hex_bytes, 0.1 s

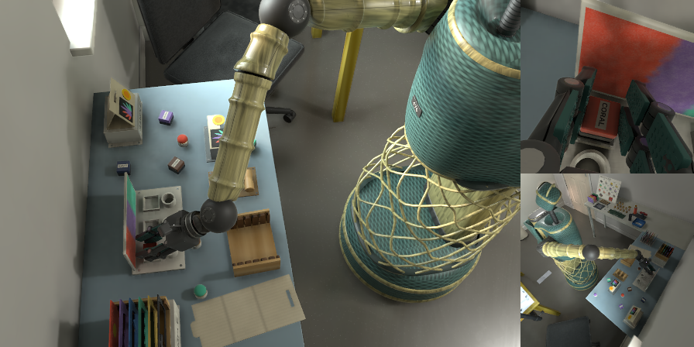R -291 1180 502, -81 57 -10, -12 0 99, 34. Camera 1240, -1 85 52, 100 1 0

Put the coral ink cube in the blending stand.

7DB80481B800800800BFF
